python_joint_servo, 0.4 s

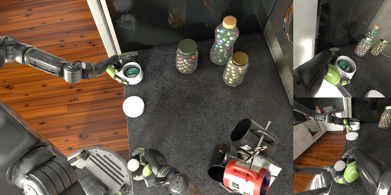R joints -36 55 26 117 113 -79 -25, 219 -281 14, -48 52 -71, 73 68 -1, 42, tips 15 7 124, 15 86 126, 6 43 74, -10 41 66, -21 39 59. L joints 48 35 -82 112 -9 -47 138, 486 -31 22, 27 -80 -53, -96 -26 -8, 92, tips 15 -7 125, 25 -134 107, 6 -95 125, -10 -41 58, -21 -40 53. Torso joints 451. Camera 145 -502 942, 29 34 -90, 62 -78 -9
right.servo_j([-0.636, 0.959, 0.448, 2.034, 1.976, -1.387, -0.430])
right.gripper.move(0.042)
right.move_thumb(0.015, 0.007, 0.124)
right.move_index(0.015, 0.086, 0.126)
right.move_middle(0.006, 0.043, 0.074)
right.move_ring(-0.010, 0.041, 0.066)
right.move_little(-0.021, 0.039, 0.059)
left.servo_j([0.841, 0.615, -1.428, 1.961, -0.165, -0.819, 2.401])
left.gripper.move(0.092)
left.move_thumb(0.015, -0.007, 0.125)
left.move_index(0.025, -0.134, 0.107)
left.move_middle(0.006, -0.095, 0.125)
left.move_ring(-0.010, -0.041, 0.058)
left.move_little(-0.021, -0.040, 0.053)
torso.move(0.451)

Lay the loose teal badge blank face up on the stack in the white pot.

right.servo_j([-0.632, 0.960, 0.442, 2.036, 1.974, -1.383, -0.426])
right.gripper.move(0.031)
right.move_thumb(0.015, 0.015, 0.124)
right.move_index(0.015, 0.077, 0.125)
right.move_little(-0.022, 0.039, 0.059)
left.gripper.move(0.077)
left.move_thumb(0.015, -0.024, 0.124)
left.move_middle(0.006, -0.078, 0.124)
left.move_ring(-0.010, -0.041, 0.059)
left.move_little(-0.021, -0.040, 0.054)
